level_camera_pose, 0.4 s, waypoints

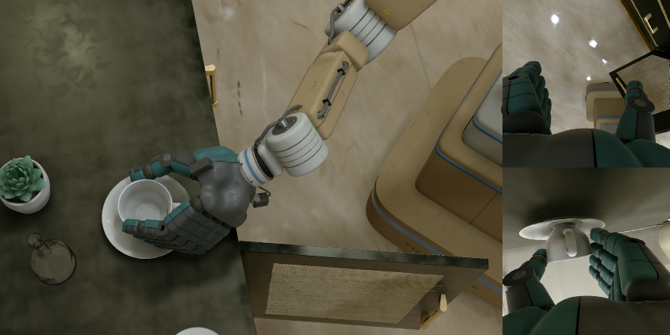R -138 1265 392, -84 46 -30, 25 -17 -95, 77, tips 0 -85 177, 43 18 187, 14 18 187, -14 18 187, -43 18 187. L 465 1328 29, 0 100 0, -83 0 56, 156, tips 0 97 180, 43 -93 183, 14 -93 183, -14 -93 183, -43 -93 183. Camera 1653, 1 93 36, 100 -1 0
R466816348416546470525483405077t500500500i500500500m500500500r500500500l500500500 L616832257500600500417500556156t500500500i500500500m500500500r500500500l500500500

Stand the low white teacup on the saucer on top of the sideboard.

R466817348416546470525483405076i500501500m500501500r500501500l500501500
